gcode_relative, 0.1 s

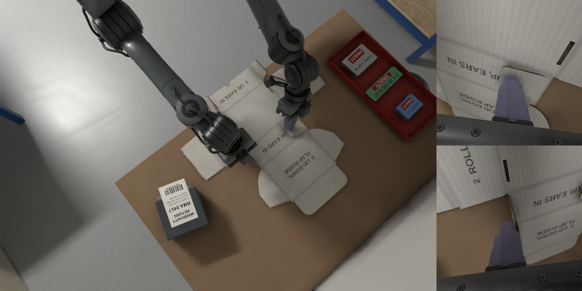R 647 -117 60, 32 23 -92, -1 97 24, 0. L 647 58 25, 34 -23 -91, -1 97 -24, 0. Base. Camera 730 -296 939, -18 15 -97, 63 78 0

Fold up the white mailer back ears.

T1 G91 G1 X-0.5 Y16.8 Z-5.0
T2 G91 G1 X0.0 Y0.0 Z0.0 A0.0 B0.0 C0.0 S0.4
